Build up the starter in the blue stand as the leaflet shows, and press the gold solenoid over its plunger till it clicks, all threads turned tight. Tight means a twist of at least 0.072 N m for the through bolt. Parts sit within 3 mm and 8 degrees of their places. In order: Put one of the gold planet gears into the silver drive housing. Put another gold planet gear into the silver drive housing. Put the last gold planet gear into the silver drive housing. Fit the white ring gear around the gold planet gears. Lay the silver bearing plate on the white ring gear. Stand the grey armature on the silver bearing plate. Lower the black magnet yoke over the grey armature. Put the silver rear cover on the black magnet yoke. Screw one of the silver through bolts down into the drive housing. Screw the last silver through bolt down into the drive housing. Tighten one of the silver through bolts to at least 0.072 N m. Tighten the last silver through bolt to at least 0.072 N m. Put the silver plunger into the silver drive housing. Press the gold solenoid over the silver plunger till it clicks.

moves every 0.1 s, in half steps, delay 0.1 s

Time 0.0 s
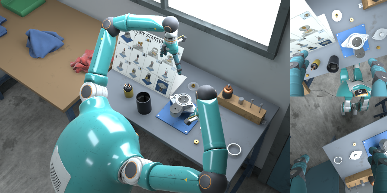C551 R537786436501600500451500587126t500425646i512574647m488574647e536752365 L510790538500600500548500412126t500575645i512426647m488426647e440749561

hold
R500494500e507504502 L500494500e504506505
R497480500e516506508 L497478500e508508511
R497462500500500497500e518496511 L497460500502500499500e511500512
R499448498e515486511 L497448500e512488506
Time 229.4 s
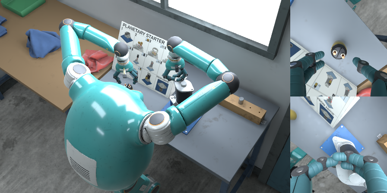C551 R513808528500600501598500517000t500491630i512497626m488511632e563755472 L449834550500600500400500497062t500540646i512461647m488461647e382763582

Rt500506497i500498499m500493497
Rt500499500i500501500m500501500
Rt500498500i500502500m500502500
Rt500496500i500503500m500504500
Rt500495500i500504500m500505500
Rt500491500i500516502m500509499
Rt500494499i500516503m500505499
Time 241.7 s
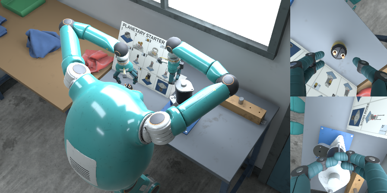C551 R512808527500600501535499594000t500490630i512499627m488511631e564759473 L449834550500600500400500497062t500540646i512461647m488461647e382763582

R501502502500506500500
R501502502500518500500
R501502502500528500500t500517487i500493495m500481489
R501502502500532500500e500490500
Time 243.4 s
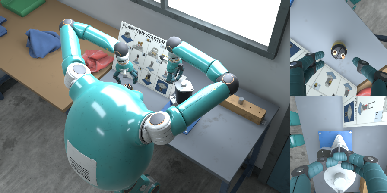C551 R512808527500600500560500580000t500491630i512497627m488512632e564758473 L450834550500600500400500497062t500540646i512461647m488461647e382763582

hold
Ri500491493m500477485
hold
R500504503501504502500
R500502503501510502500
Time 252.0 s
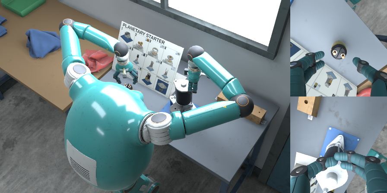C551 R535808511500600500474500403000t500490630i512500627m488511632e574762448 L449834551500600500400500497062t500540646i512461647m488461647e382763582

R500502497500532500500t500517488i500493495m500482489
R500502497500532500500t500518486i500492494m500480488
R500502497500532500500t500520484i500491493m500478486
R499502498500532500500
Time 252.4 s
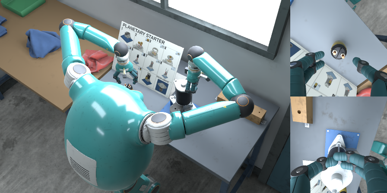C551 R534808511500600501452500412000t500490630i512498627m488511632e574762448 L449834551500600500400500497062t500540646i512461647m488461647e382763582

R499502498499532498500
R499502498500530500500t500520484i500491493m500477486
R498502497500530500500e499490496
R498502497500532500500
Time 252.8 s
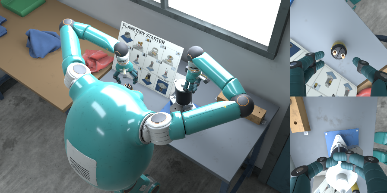C551 R534808511500600501433500426000t500491630i512498627m488511632e574761448 L449834551500600500400500497062t500540646i512461647m488461647e382763582

R498502497500532500500
R499502498500532500500
R499502498500532500500
R498502497500532500500
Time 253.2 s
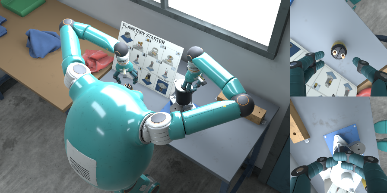C551 R534808510500600501417500444000t500491630i512498627m488511632e574760447 L449834551500600500400500497062t500540646i512461647m488461647e382763582

R498502497500532500500
R499502498500530500500
R499502498500530500500
R497502500497532500500
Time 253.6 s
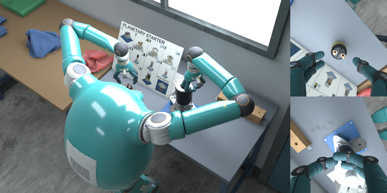C551 R534808510500600501406500465000t500491630i512498627m488511632e574759447 L449834551500600500400500497062t500540646i512461647m488461647e382763582

R497502500497532500500
R497502500500530500500
R499502498500518500500
R499502498500506500500
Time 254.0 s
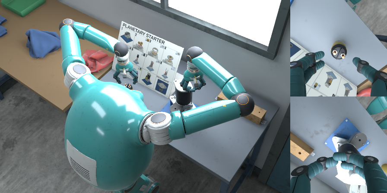C551 R533808510500600501401500487000t500491630i512498627m488511632e574759447 L450834551500600500400500497062t500540646i512461647m488461647e382763582

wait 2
Rt500511493i500495497m500487494
Rt500499500i500499500m500499500
Rt500498500i500501500m500501500
Rt500497500i500503500m500503500
Rt500496500i500505500m500505500
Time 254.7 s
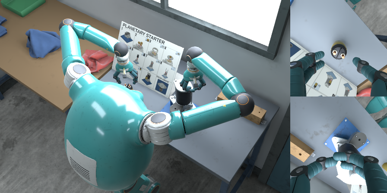C551 R533808510500600500401500488000t500489630i512498628m488511632e574759447 L449834551500600500400500497062t500540646i512461647m488461647e382763582

Rt500493500i500513501m500509500
Rt500493499i500516502m500508499
Rm500503499
Rt500498500i500508502
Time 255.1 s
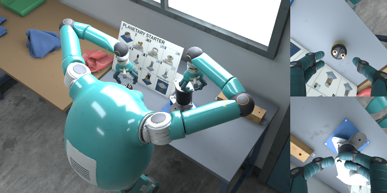C551 R533809510500600500401500488016t500482630i512511629m488519631e574759447 L450834550500600500400500497062t500540646i512461647m488461647e382763582

Ri500504501m500498499
R501498502500482500500
R501496502500446500500
R504496502500422500500e500500500
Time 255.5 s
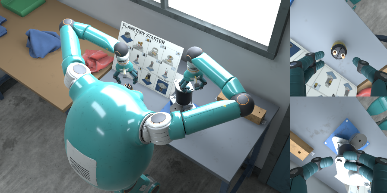C551 R533808510500600500403500478019t500481630i512517630m488518630e574759447 L450834551500600500400500497062t500540646i512461647m488461647e382763582

R504496502500414500500
R502494503500412500500
R502494503500412500500
R504494505501412502500
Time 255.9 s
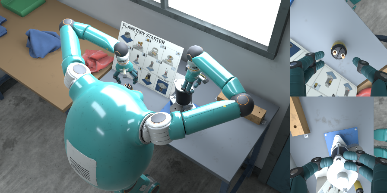C551 R534807510500600500435500424019t500481630i512517630m488518630e574760448 L449834550500600500400500497062t500540646i512461647m488461647e382763582

R502494506501414502500
R501496504502432499500e500500503
R501498502502466499500
R500500500
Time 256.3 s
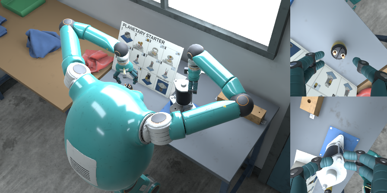C551 R534806511500600501484501401019t500481630i512517630m488518630e574761449 L450834551500600500400500497062t500540646i512461647m488461647e382763582

hold
hold
R500504497498522501500
R499506496498542501500
R500508497499548498500
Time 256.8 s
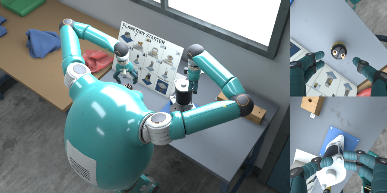C551 R534806511500600501479501402019t500481630i512517630m488518630e574761448 L450834551500600500400500497062t500540646i512461647m488461647e382763582

R500508497499546498500
R499506498500530500500
R500506500t500505499i500496500m500496500
R500504500t500506499m500495500
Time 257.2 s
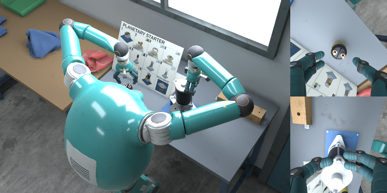C551 R534808511500600500451500413019t500481630i512517630m488518630e574761448 L450834551500600500400500497062t500540646i512461647m488461647e382763582

Ri500495500
Rt500504500i500495500m500495500
Ri500495500m500495500
Rt500503500i500495500m500495500
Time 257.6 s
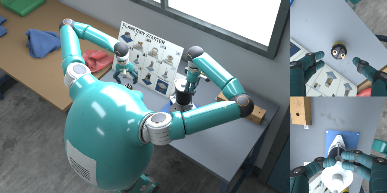C551 R534808511500600500450500413009t500487629i512512630m488513630e574761448 L450834551500600500400500497062t500540646i512461647m488461647e382763582

Rt500503500i500495500m500495500
Rt500504500i500495500m500501500
Rt500503498i500498499m500497498
Rt500510492i500494495m500490494
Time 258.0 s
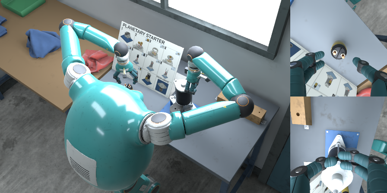C551 R534808511500600500450500413002t500489630i512506630m488510631e574761448 L449834550500600500400500497062t500540646i512461647m488461647e382763582

Rt500516486i500489491m500484489
Rt500518485i500488491m500482488
Rt500519485i500491495m500480488
hold
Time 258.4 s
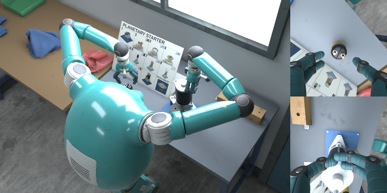C551 R535808511500600500450500413000t500490629i512499625m488511631e574761448 L450834551500600500400500497062t500540646i512461647m488461647e382763582

Rt500520485m500479488
Ri500493495
Rt500520484i500492495m500478487
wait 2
R499502498500512500500
R498502497500526500500
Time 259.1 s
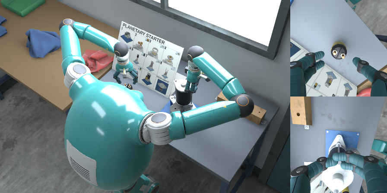C551 R535808511500600500449500414000t500490630i512497626m488511632e574761448 L450834551500600500400500497062t500540646i512461647m488461647e382763582

R498502497500532500500
R498502497500532500500
R498502497500530500500
R498502497500530500500e499492498
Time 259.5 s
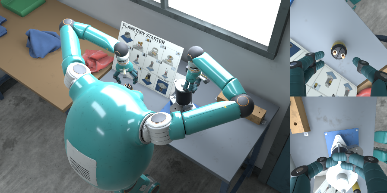C551 R534808510500600501431500427000t500490630i512497626m488511632e574761447 L450834551500600500400500497062t500540646i512461647m488461647e382763582

R498502497500532500500
R496502498499532498500
R497502500499532498500
R497502500500532500500
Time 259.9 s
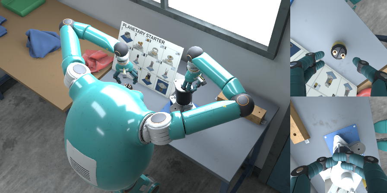C551 R534808510500600500416501445000t500490630i512497626m488511632e574760447 L450834551500600500400500497062t500540646i512461647m488461647e382763582

R497502500500532500500
R497502500500530500500
R497502500500530500500
R497502500500532500500
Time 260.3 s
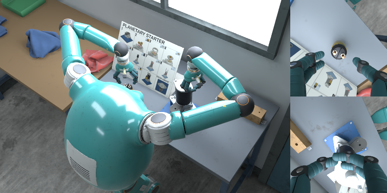C551 R534808510500600501406500465000t500491630i512497626m488511632e574759447 L450834550500600500400500497062t500540646i512461647m488461647e382763582

R497502500498532501500
R497502500498530501500
R497502500500518500500
hold
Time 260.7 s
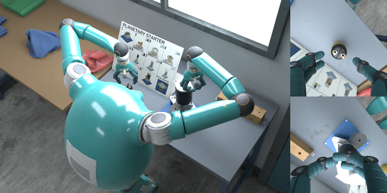C551 R533808510500600500401500487000t500490630i512497626m488511632e574759447 L450834551500600500400500497062t500540646i512461647m488461647e382763582

hold
Rt500516488i500494496m500482490
Rt500506497i500498499m500493498
Rt500499500i500501500m500501500
Rt500498500i500502500m500502500
Rt500496500i500503500m500504500
Rt500495500i500504500m500505500
Rt500492500i500516502m500508499
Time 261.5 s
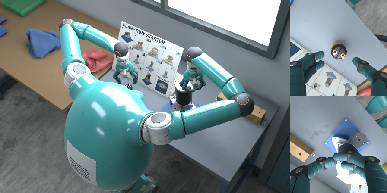C551 R533808510500600500401500488000t500488630i512499626m488512632e574759447 L449834550500600500400500497062t500540646i512461647m488461647e382763582

Rt500494499i500516503m500504499
Rt500497499i500513503
hold
Ri500503502
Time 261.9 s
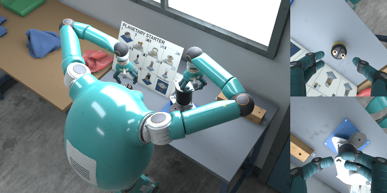C551 R533808510500600500401500487018t500481630i512514629m488518631e574759447 L450834551500600500400500497062t500540646i512461647m488461647e382763582

Ri500502501
R500500500500496500500
R503498500500466500500e500496500
R504496502500432500500
R505494504500416500500
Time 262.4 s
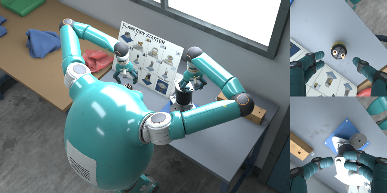C551 R533808510500600500403500477019t500481629i512517630m488518631e574759447 L450834551500600500400500497062t500540646i512461647m488461647e382763582

R505494504500412500500
R504496502500412500500
R502494503500412500500e500502503
R501494504501412502500
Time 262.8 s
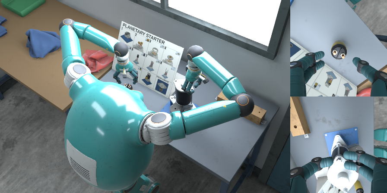C551 R534807510500600500435500424019t500481629i512517630m488518631e574761448 L450834551500600500400500497062t500540646i512461647m488461647e382763582

R501494504501418502500
R501498502500450500500
R501500502502482499500
hold
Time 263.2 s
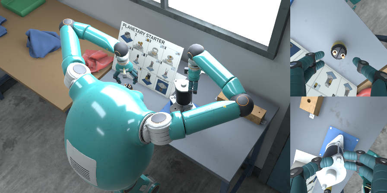C551 R535806511500600500484500401019t500481629i512517630m488518631e574761449 L449834551500600500400500497062t500540646i512461647m488461647e382763582

R500500500500500500500
R500500500500504500500
R499504498500524500500
R499508496500542500500
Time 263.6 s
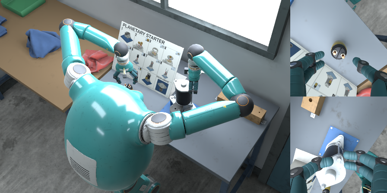C551 R535806511500600501484501401019t500481629i512517630m488518631e574761449 L450834550500600500400500497062t500540646i512461647m488461647e382763582

R500512497498532501500
R500510500t500504500i500496500m500495500
R500506500t500505500i500495500
R500502500t500505500m500495500
